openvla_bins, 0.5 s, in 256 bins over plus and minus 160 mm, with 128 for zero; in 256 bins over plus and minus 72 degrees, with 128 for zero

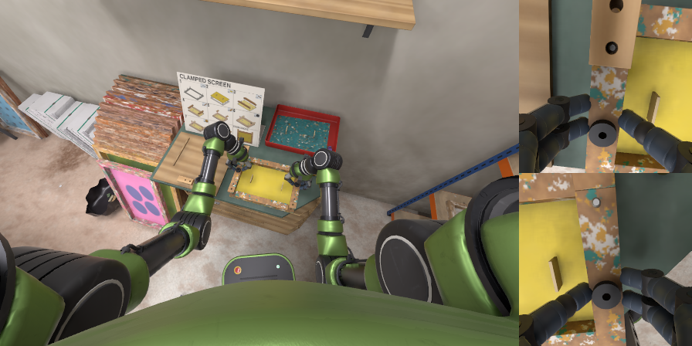R 165 50 863, 3 48 88, 96 22 -15, 22, tips 0 -19 144, 12 20 146, -12 20 146. L -93 -23 902, -3 46 89, 96 25 -10, 22, tips 0 19 144, 12 -20 146, -12 -20 146. Base. Head -5 62. Camera 859, 0 -47 -88

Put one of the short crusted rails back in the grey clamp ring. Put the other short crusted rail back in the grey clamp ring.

127 132 136 128 128 128 14 128 128 128 128 128 128 128 128 128 128 132 135 128 128 128 15 128 128 128 128 128 128 128 128 128 128 128 128 128 128
